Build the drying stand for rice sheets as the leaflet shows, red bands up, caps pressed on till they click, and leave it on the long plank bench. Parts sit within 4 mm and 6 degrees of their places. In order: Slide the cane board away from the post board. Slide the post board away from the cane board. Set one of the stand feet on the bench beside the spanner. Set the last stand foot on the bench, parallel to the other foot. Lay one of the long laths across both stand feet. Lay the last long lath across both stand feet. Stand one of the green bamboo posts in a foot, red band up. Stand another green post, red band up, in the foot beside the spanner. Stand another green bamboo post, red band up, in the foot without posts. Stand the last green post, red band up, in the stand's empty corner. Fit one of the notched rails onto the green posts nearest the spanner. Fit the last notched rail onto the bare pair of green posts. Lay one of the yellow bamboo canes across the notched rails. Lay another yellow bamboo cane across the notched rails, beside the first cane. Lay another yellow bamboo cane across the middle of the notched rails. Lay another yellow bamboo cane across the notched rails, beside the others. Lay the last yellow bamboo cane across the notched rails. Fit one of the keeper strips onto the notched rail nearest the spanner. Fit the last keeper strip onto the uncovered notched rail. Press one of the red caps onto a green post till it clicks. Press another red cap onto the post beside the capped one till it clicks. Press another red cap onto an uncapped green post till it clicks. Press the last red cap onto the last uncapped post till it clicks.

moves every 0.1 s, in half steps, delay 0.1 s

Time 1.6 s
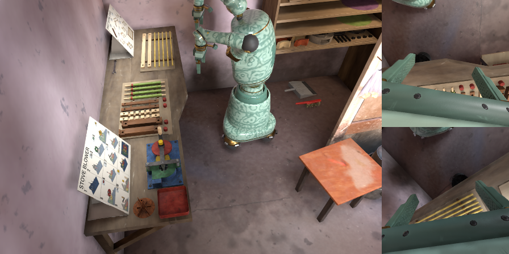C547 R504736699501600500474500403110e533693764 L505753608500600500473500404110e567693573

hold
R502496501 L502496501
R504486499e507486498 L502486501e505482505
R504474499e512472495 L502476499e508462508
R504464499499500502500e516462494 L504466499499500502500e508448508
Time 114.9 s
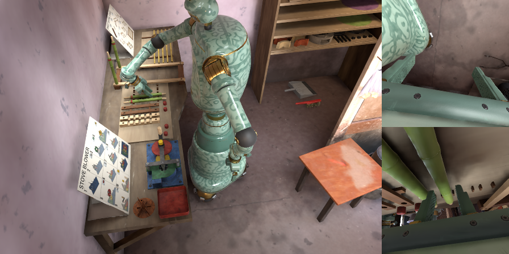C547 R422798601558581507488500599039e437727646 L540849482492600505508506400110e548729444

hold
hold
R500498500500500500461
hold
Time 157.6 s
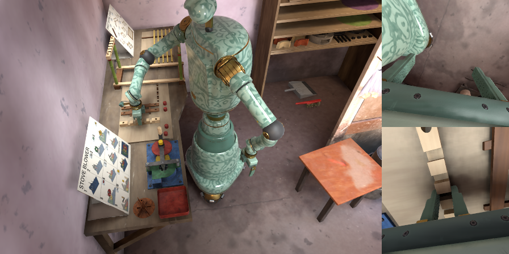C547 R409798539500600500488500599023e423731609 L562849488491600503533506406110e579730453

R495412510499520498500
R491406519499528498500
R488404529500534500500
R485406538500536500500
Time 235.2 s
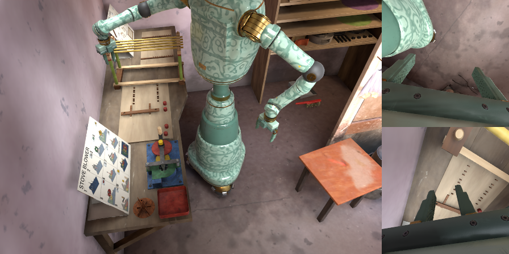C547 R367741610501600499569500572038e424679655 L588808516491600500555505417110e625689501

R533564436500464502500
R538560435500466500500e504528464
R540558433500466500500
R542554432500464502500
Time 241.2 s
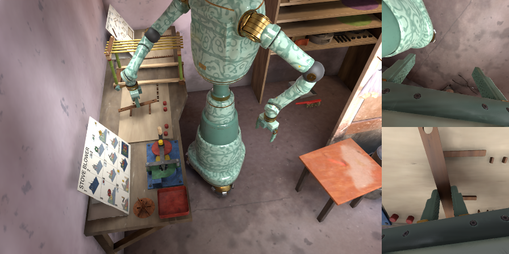C547 R406782559506600495466507594023e434703623 L588808516491600500555505417110e625689501

R498370454504434501500e454434477
R507352463503420503500e448418484
R521342478501408502500e449406498
R535346500501402502500e454402512
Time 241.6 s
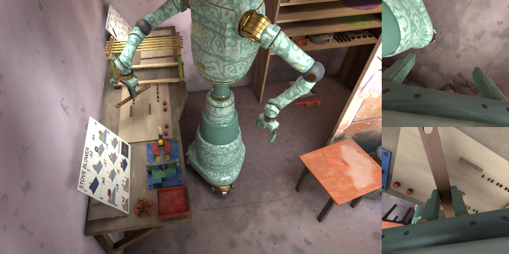C547 R407753550504600499422504562023e423689620 L588808516491600500555505417110e625689501

R543362518501404502500e464408524
R544388533501414502500e474422531
R540412540502426500500e483436537
R534432539502438500500e489450537
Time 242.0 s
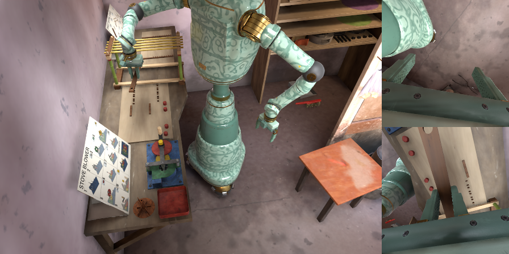C547 R415725555501600500400501498023e415669626 L588808516491600500555505417110e625689501

R528452531500454500500e494462525
R518472521500472500500
R508486510500488498500
hold
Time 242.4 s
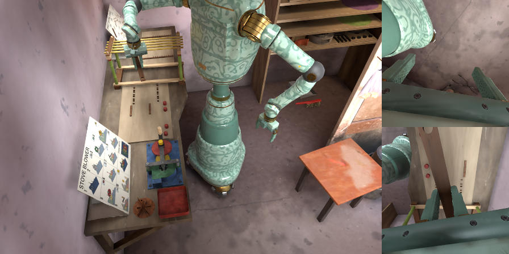C547 R420716561500600500405500469023e414661633 L588808516491600500555505417110e625689501

hold
hold
hold
B498499499
B492496496
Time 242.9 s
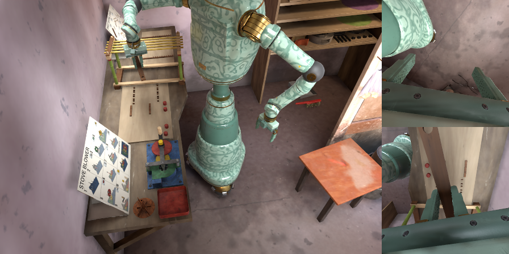C547 R420715561501600500405501469023e414661633 L588808516491600500555505417110e625689501

B485493492
R503498507 B478490488
B471486485
B466484483
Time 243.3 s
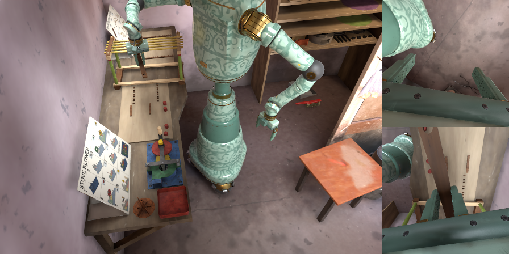C547 R423716569501600501404501471023e418661642 L590808520491600501553505416110e627689505

B461482480
B457480477
B454479476
B452478475
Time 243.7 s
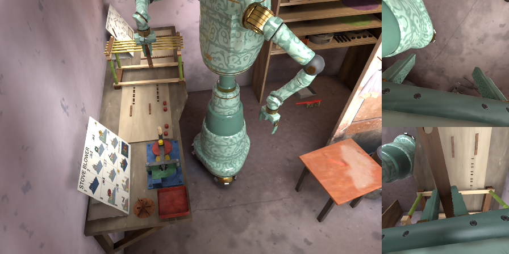C547 R431716592501600500403501477023e431661665 L595808534491600501548505412110e631689516

B451477475
B452478475
B453479476
B456480477
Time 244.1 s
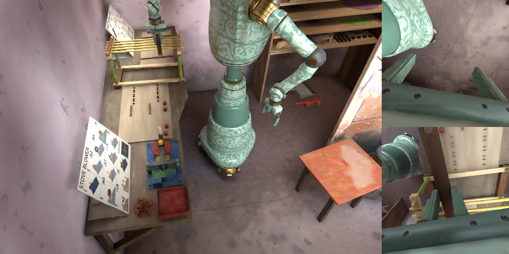C547 R444715622501600500401501485023e449661693 L602808550491600502541505409110e637689529

B460481479
B464483481
B470486484
B477489488
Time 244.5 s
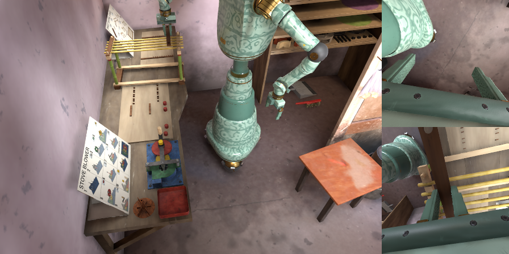C547 R456715645501600500400501491023e466661716 L610808563491600502535505406110e642689540

B483492492
B490495495
hold
hold
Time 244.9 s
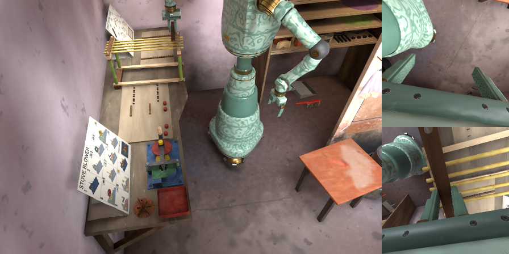C547 R462715655501600500400501494023e474661726 L613808568491600502532505406110e645689545

hold
hold
hold
hold
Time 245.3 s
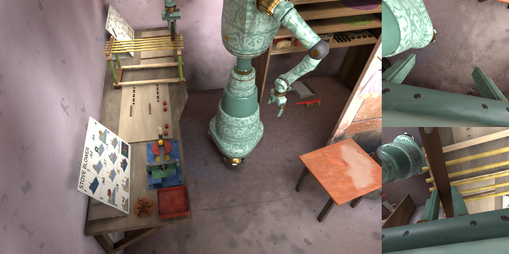C547 R462715654501600500400501494023e474661726 L613808568491600503532505405110e645689545

hold
R506516510
R517534522
R523544531
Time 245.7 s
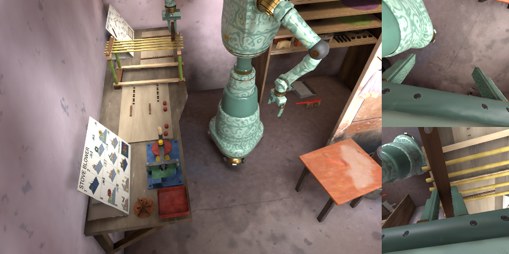C547 R463717655501600500400501494023e475662727 L613808568491600503532505405110e645689545

R523550535
R521548529
R517540522
R508530512
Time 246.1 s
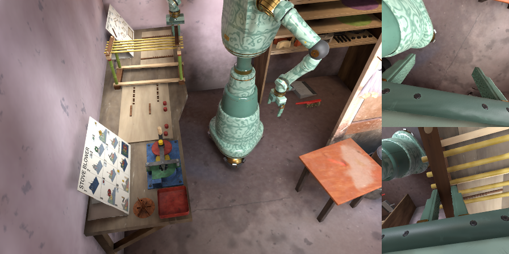C547 R467727662501600500400501494023e478667733 L613808568491600502532505405110e645689545

R502524504
R500522500
R500518500
R500510500
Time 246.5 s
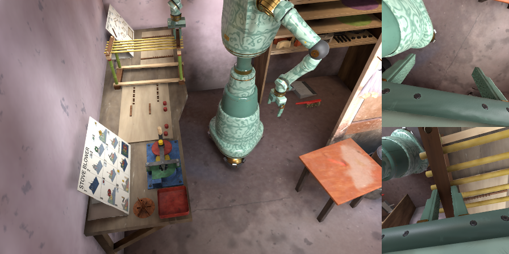C547 R468734664501600500400501494023e480670734 L613808568491600503532505405110e645689545

hold
hold
R500506500
R500514500
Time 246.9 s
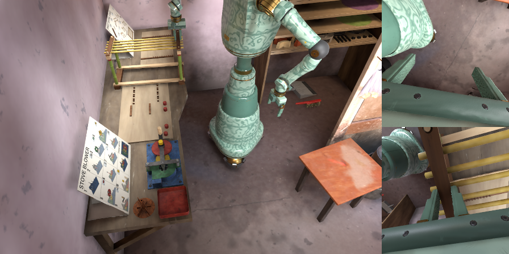C547 R468735664501600500400501494023e480671734 L613808568491600503532505405110e645689545

R500514500
R500512500
hold
R500504502
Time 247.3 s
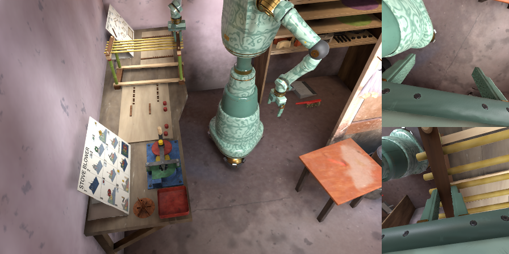C547 R468738663501600500400501494023e480673734 L613808568491600503532505405110e645689545

hold
hold
R500504502500500500515
hold
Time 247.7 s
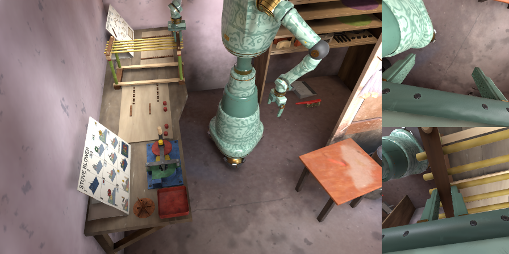C547 R468738663501600500400501494023e480673734 L613808568491600503532505405110e645689545

R500504500
hold
hold
hold
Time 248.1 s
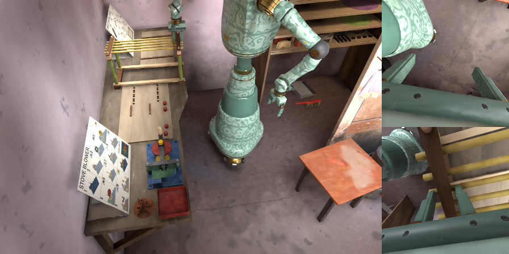C547 R468738664501600500400501494038e480673734 L613808568491600503532505405110e645689545

R500498500
R500486500
R500472500500502502500
R502460498496506502500
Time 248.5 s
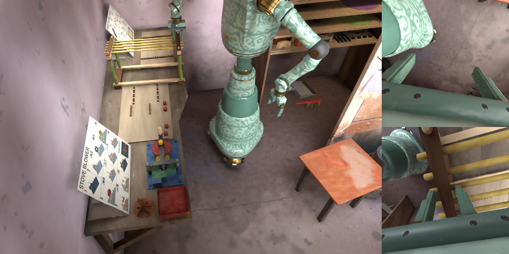C547 R468736663501600500400501494038e480672734 L613808568491600503532505405110e645689545

R506456494494508502500
R504462496496510502500
R502476498498510502500
R502488500500508500500
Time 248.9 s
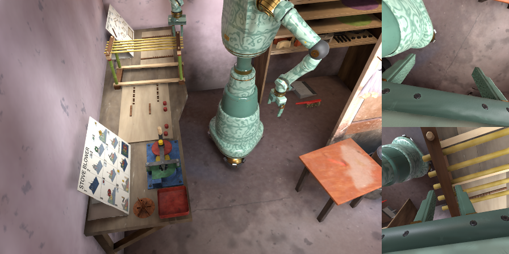C547 R469728663498600497400498501038e480668736 L613808568491600502532505405110e645689545

hold
R500500500500500500500
hold
hold
B502501501
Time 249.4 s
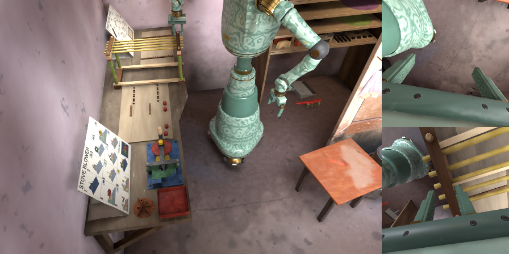C547 R469727663498600497400498503038e480667736 L613808568491600503532505405110e645689545

B506502503
B510503506
B515505509
B519506510
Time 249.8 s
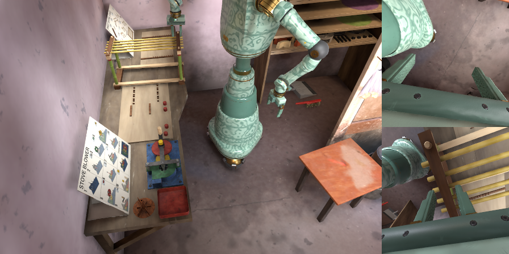C547 R467727659498600497400498502038e477667733 L612808567491600502534505406110e644689544

B522507512
B525508515
B528510516
B531511517
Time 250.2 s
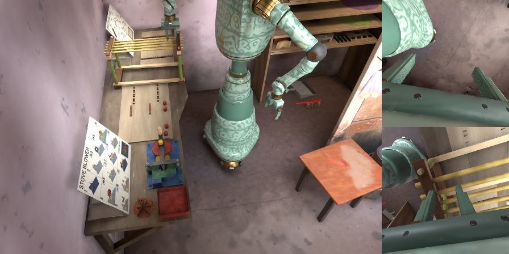C547 R458727647498600497400498498038e466667723 L607808561491600502537505407110e640689540

B533511519
B534511519
B536512520
B536512520
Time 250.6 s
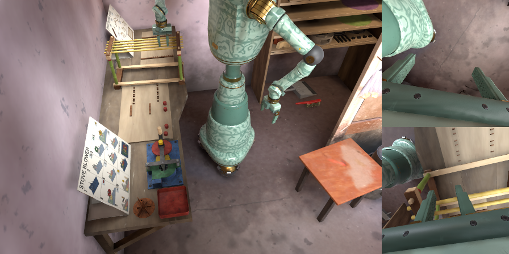C547 R446727630499600497400498492038e450667706 L600808552491600501543505410110e635689533

B535512520
B535512520
B534512519
B532511518
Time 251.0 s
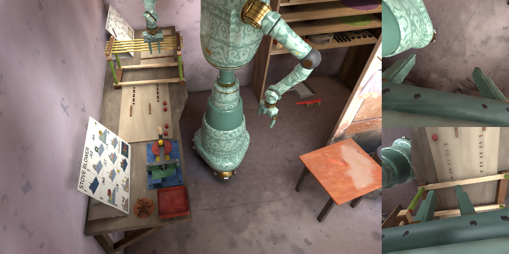C547 R435727610499600497401498486038e435667687 L593808543491600501548505413110e630689526

B530510517
B528509516
B525508514
B521507512
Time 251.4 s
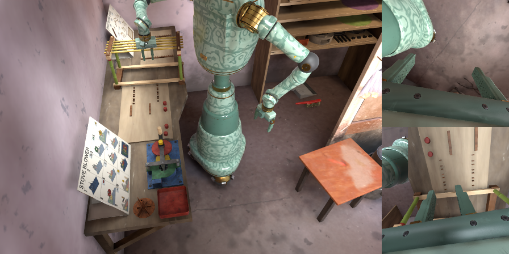C547 R427727594499600497402499481038e422667670 L588808534491600500553505415110e625689519

B517506510
B513505507
B509503505
B505501503
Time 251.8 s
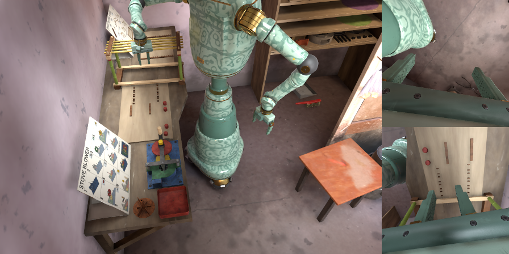C547 R423727585499600497402499478038e415667660 L586808530491600500555505417110e623689515

hold
hold
hold
hold
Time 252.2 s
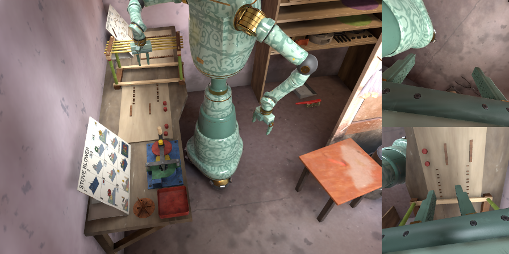C547 R423727584499600496403498478038e414667658 L586808530491600500555505417110e623689515

hold
hold
hold
R509520498500504500500
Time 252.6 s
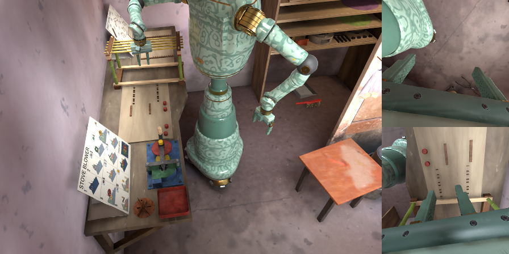C547 R422727584499600496403498478038e414667658 L586808530491600500555505417110e623689515

R518544494500508500500
R524566493500512500500
R528580492500518500500
R532586495500522500500
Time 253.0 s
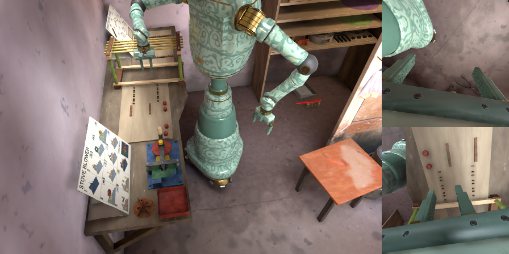C547 R427739583499600497401499485038e415672656 L586808530491600500555505417110e623689515

R536588496502526499500
R538588496502530499500
R538590496500530500500
R535588498500532500500
